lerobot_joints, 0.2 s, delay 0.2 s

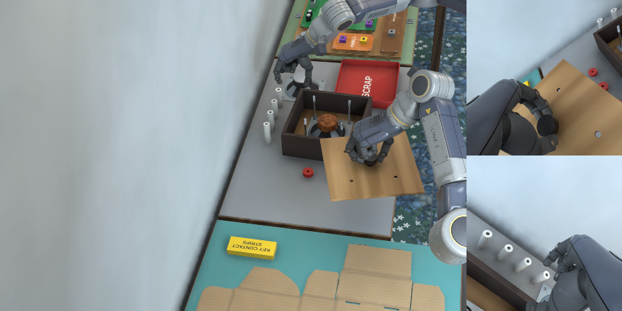R joints 37 82 -80 78 52 -70 47, 643 -195 124, 3 0 -100, 100 -7 3, 38, tips 15 11 124, 15 83 126, 6 44 71, -10 42 62, -22 41 56. L joints 48 77 -64 124 57 -104 60, 429 164 191, 0 0 -100, -100 0 0, 24, tips 15 -27 124, 23 -66 125, 7 -66 125, -11 -43 56, -22 -42 51. Torso joints 511. Base. Camera 424 1342 1288, 19 -71 -67, -98 -17 -10
{"right_j1.pos": 37.4, "right_j2.pos": 81.7, "right_j3.pos": -80.4, "right_j4.pos": 78.4, "right_j5.pos": 52.4, "right_j6.pos": -69.6, "right_j7.pos": 46.6, "right_grip.pos": 39, "right_thumb_x.pos": 15.0, "right_thumb_y.pos": 11.1, "right_thumb_z.pos": 124.3, "right_index_x.pos": 14.8, "right_index_y.pos": 83.1, "right_index_z.pos": 125.7, "right_middle_x.pos": 6.3, "right_middle_y.pos": 44.3, "right_middle_z.pos": 71.3, "right_ring_x.pos": -9.8, "right_ring_y.pos": 41.5, "right_ring_z.pos": 62.4, "right_little_x.pos": -22.2, "right_little_y.pos": 40.5, "right_little_z.pos": 56.4, "left_j1.pos": 48.2, "left_j2.pos": 77.1, "left_j3.pos": -63.8, "left_j4.pos": 124.4, "left_j5.pos": 57.2, "left_j6.pos": -103.7, "left_j7.pos": 60.5, "left_grip.pos": 25, "left_thumb_x.pos": 15.1, "left_thumb_y.pos": -26.6, "left_thumb_z.pos": 124.2, "left_index_x.pos": 23.5, "left_index_y.pos": -65.7, "left_index_z.pos": 125.1, "left_middle_x.pos": 6.7, "left_middle_y.pos": -66.3, "left_middle_z.pos": 124.7, "left_ring_x.pos": -10.6, "left_ring_y.pos": -42.5, "left_ring_z.pos": 56.2, "left_little_x.pos": -22.0, "left_little_y.pos": -41.8, "left_little_z.pos": 50.6, "t1.pos": 511.5, "forward.pos": 0.0, "left.pos": 0.0, "turn_left.pos": 0.0}

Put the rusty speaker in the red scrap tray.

{"right_j1.pos": 35.3, "right_j2.pos": 81.1, "right_j3.pos": -82.3, "right_j4.pos": 94.6, "right_j5.pos": 47.6, "right_j6.pos": -82.0, "right_j7.pos": 65.6, "right_grip.pos": 44, "right_thumb_x.pos": 15.0, "right_thumb_y.pos": 6.9, "right_thumb_z.pos": 124.2, "right_index_x.pos": 14.9, "right_index_y.pos": 86.4, "right_index_z.pos": 125.6, "right_middle_x.pos": 6.2, "right_middle_y.pos": 43.5, "right_middle_z.pos": 73.9, "right_ring_x.pos": -9.8, "right_ring_y.pos": 41.5, "right_ring_z.pos": 64.4, "right_little_x.pos": -21.3, "right_little_y.pos": 40.5, "right_little_z.pos": 58.0, "left_j1.pos": 48.2, "left_j2.pos": 77.0, "left_j3.pos": -63.9, "left_j4.pos": 124.4, "left_j5.pos": 57.1, "left_j6.pos": -103.7, "left_j7.pos": 60.5, "left_grip.pos": 10, "left_thumb_x.pos": 17.6, "left_thumb_y.pos": -47.8, "left_thumb_z.pos": 118.2, "left_index_x.pos": 20.9, "left_index_y.pos": -53.4, "left_index_z.pos": 121.3, "left_middle_x.pos": 6.6, "left_middle_y.pos": -56.4, "left_middle_z.pos": 120.8, "left_ring_x.pos": -10.8, "left_ring_y.pos": -42.8, "left_ring_z.pos": 56.1, "left_little_x.pos": -21.6, "left_little_y.pos": -41.8, "left_little_z.pos": 50.5, "t1.pos": 512.5, "forward.pos": -0.1, "left.pos": 0.0, "turn_left.pos": 0.0}
